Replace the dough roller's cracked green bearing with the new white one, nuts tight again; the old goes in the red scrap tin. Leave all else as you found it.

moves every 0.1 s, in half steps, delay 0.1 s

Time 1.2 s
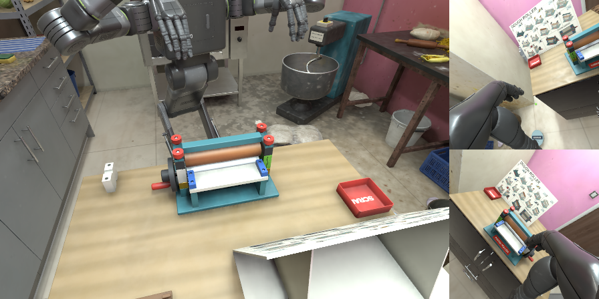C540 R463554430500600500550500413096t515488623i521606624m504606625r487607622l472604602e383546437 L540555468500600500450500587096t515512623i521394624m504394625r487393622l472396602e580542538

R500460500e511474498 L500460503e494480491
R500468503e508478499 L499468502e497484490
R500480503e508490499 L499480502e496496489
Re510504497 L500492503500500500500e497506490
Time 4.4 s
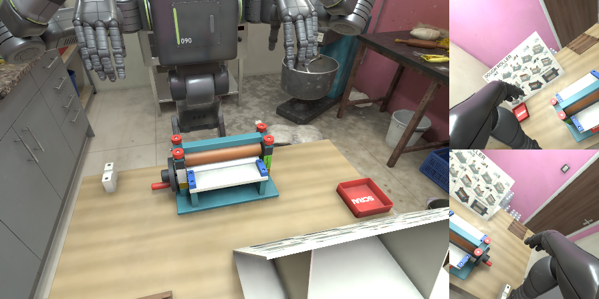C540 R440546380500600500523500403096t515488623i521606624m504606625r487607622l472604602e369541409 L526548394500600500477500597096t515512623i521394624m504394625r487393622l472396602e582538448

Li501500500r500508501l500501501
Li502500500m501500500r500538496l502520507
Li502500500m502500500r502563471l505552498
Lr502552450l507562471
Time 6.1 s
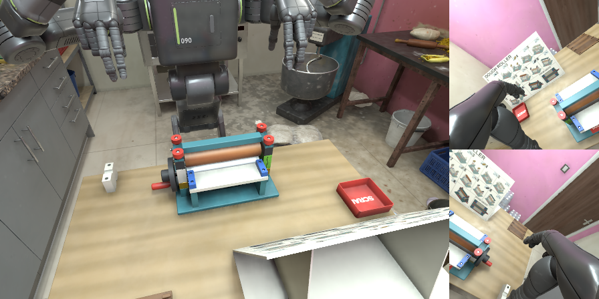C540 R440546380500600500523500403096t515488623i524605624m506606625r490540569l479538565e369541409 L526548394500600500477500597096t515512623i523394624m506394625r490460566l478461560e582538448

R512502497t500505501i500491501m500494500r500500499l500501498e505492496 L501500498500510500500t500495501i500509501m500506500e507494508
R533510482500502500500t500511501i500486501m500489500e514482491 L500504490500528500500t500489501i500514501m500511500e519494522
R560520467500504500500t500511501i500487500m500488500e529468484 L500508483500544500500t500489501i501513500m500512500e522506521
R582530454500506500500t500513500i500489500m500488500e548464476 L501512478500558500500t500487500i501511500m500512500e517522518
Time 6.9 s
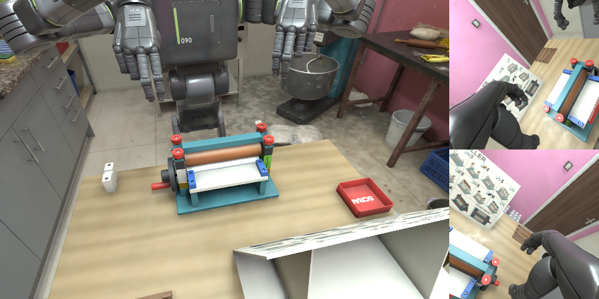C540 R463554367500600501518501402065t515507624i524586625m506587625r490540566l478539560e385535402 L526551387500600500532500595065t515493624i524414625m506413625r490460566l478461560e586543452

R533512482t500501500i500499500m500498500l501500500 L495510476498566499500t500499500i500501500m500502500r500499500l501500500
Rt500507500i500497500m500496500l500500499 L494512475500566500500t500493500i500503500m500504500r500500499l501500499
Rt500497500i500502500m501500500l500499500 L495512474499566502500t500503500i500498500m501500500r500500501l500500501
Rm500501500r500500501 L496514472499568502500m500499500
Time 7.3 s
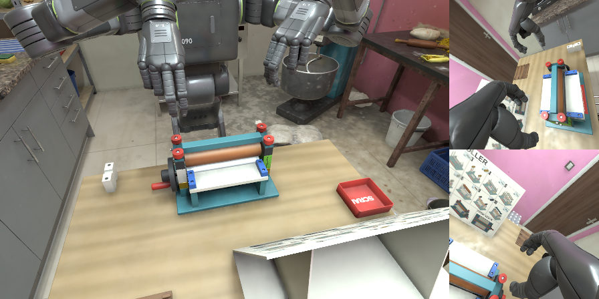C540 R471558362500600501516501401058t515511624i524583625m506585625r490540566l479539559e393536399 L526555381500600501573499568058t515489624i524416625m506415625r490460566l479461559e582547448

R499498502 L498512476498560499500m500499500
R500498500 L498508483498544499500
L499504492498528499500
hold
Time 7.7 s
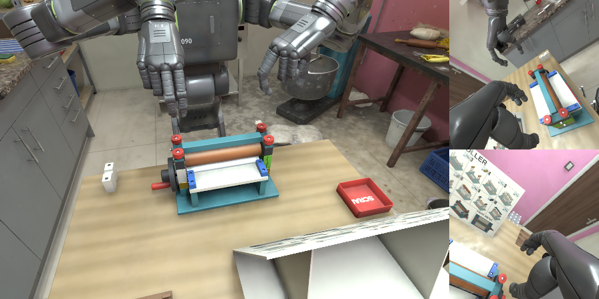C540 R471558362500600500516500401062t515508624i524585625m506585625r490540566l479539559e393536399 L525557375500600500595500531062t515492624i524415625m506415625r490460566l478461560e574548441

hold
L500496503500500500500
L499498502
R499498502
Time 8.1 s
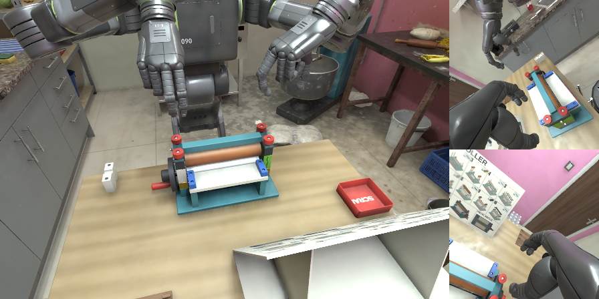C540 R471558362500600500516500401062t515508624i524585625m506586625r490540566l479539559e393536399 L525558375500600500597500526062t515492624i524415625m506415625r490460566l478461560e573547440

hold
hold
R499496504 L499496504
hold
R498496503
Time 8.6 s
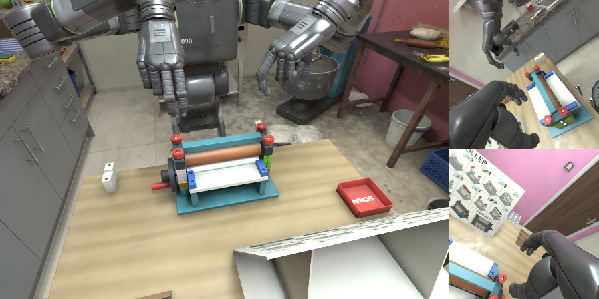C540 R471558362500600500516500401062t515508624i524585625m506586625r490540566l479539559e393536399 L525558375500600500597500526062t515492624i524415625m506415625r490460566l478461560e573547440

hold
hold
R490520503500502500500t500503500i500497500m500497500 L490520500t500497500i500503500m500503500
R483544502t500509500i500492500m500492500 L484544498t500491500i500509500m500508500
R480564503500502500500t500512500i500488500m500488500 L482566497500502500500t500488500i500512500m500512500e500530503
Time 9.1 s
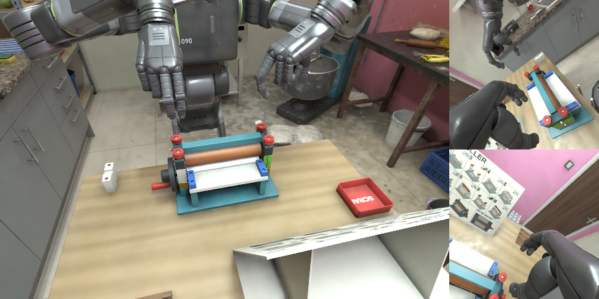C540 R470561362500600500515500401059t515510624i524583625m506584625r490540566l479539559e392537399 L524561375500600500597500526059t515490624i524417625m506416625r490460566l478461560e573548440

R483574502t500507500i500493500m500492500 L485574496t500493500i500507500m500507500
R489580502500502500500t501511498i499494499m500495498r500500499l500501499 L490578500500502500500t501489498i499505499m500505498r500500499l501500499
R495580504t500499500i500498500m500498500l500501500 L494578501500504500500t500501500i500502500m500502500r500501500l501500500
R498566503497502500500t499500500i500499500m501500500 L497566500t499500500i500501500m500501500r500501500
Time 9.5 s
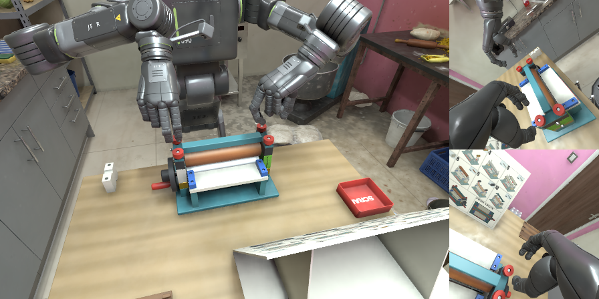C540 R467578362500600501514501401036t516522624i523573625m506573624r490540566l479539559e387545401 L521578374500600501597500524036t516478624i523427625m506427624r490460566l479461560e573556441

R498556503t501516496i499491498m500491498r500500499l500500499 L499556502t501484497i499509499m500509499r500500498l500500499
R499544502500502500500t500501500i500499500m500498500r500500501l500500501 L500542503t500499500i500501500m500501500r500499500l500499500
R500532503t501508499i500496500m500496500r500501500l501500500 L499530504t501491498i500505499m500504499r500499500l500500499
R500516503t499492502i501504501m500503501r500500501l501500501 L498516503t499507502i501497501m500497501r500500501l500500501
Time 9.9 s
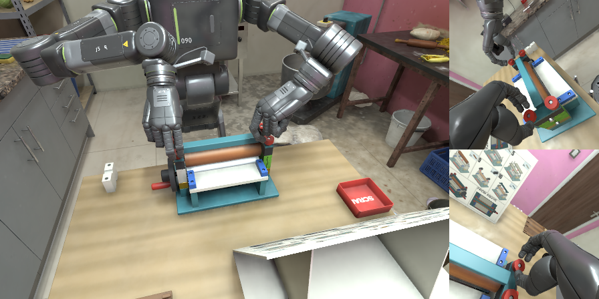C540 R467589362500600500513500401026t516528623i523569625m506569624r490540566l478539559e386552401 L521589374500600500597500523026t516472623i523431625m506431624r490460565l479461559e574563443

Rm500502501 L499504502
Lt499506501i500497501
hold
hold
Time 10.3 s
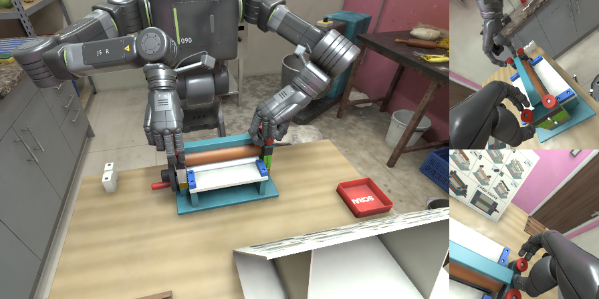C540 R467591362500600500513500401033t515523624i524571625m506571625r490540566l479539560e386554402 L521591374500600500597500523033t515477624i524429626m506429625r490460566l479461560e574565444

hold
Rt500502500i500499500m500498500 Lt500498500i500503500m500501500
Rt500503500m500499500 L500498503t500497500
Rt501513497i499495499m500494498r500500498l500500499 Lt501486497i500507498m500506498r500500498l500500498
Rt500502500i500497500m500498500r500501500l500499500 Lt500499500i500502500m500501500r499500500l501500500
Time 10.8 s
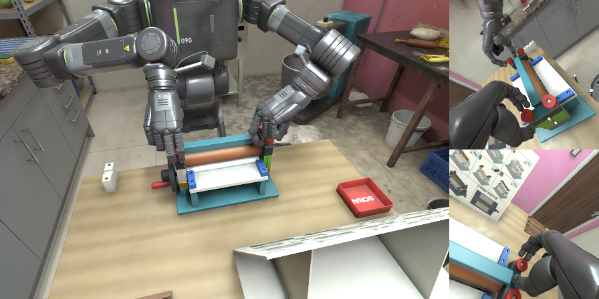C540 R467591362500600500513500401031t515524624i524571625m506570625r490540566l479539560e386553402 L521591374500600500597500523030t515476624i523431626m506430625r490460566l479461560e574565444

Rt501509498i499496499m500495498r500500499l500500499 Lt501490498i499505499m500505499r500500499l500500499
Rt502518495i499492498m500491497r500500497l500500498 Lt500504501i500498500m500499501r500500501l500500501
Rt503526490i499487496m499487495l501500497 Li500499500m500500501
Rt503530487i499486496m499485494r500500497l501500497 Lm500503501
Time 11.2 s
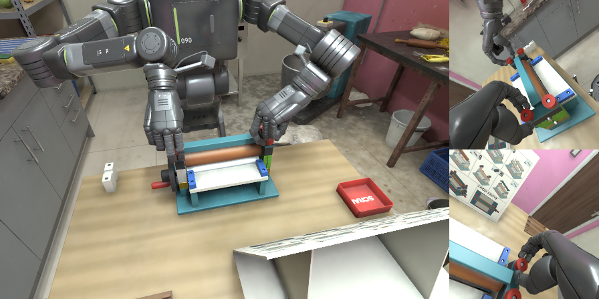C540 R467591362500600500513500401019t516531623i523566624m506565624r490540565l479539558e386553402 L521591374500600500597500523021t515470623i523434625m506434624r490460565l478461559e574565444

Rr500500497 Li500499500
Rt503530487i498486496m500484494r500500497l500500498 Lm500505500
Rr500500497l500500498 Lt501490498i500504499m500505498r500500499l501500499
Rr500500497l500501498 Lt502476493i499511497m499510495r500500497l501500497
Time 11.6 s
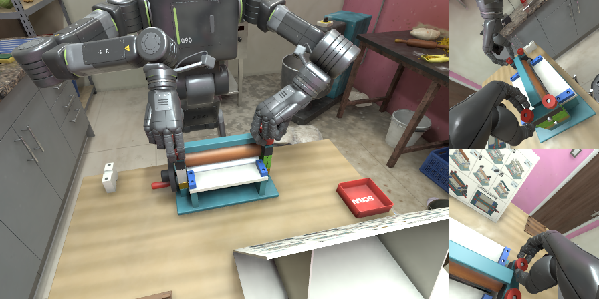C540 R467591362500600500513500401016t516533623i524564624m506564624r490540561l479539555e386554402 L521591374500600500597500523025t515474624i523433625m507435626r490460566l478461560e574565444

Lt504466486i498517495m499516492
Rt502531486r499501498l500501498 Lt502474490i498512497m499514494r500500497l501500497
L499498502t501479492i499510497m499513494r500500497l501500497
Lm499513495
